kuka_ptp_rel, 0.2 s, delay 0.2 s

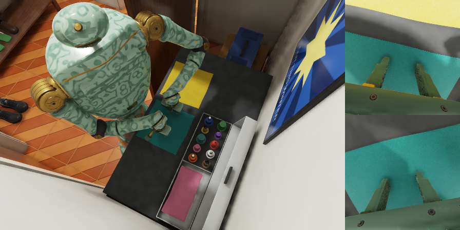R joints 16 -4 -56 88 52 -124 -12, 282 45 23, 0 -1 -100, -92 -38 0, 50. L joints 27 46 -78 122 64 -98 38, 225 178 23, -1 0 -100, 92 39 -1, 50. Torso joints 478. Base. Camera 657 -117 1299, -30 20 -93, 65 76 -5

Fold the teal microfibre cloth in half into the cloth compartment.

R: PTP_REL {A1 0.01, A2 0.03, A3 -0.08, A4 -0.19, A5 -0.14, A6 0.32, A7 -0.14}
L: PTP_REL {A1 -0.10, A2 -0.22, A3 -0.07, A4 -0.34, A5 -0.24, A6 0.19, A7 -0.10}
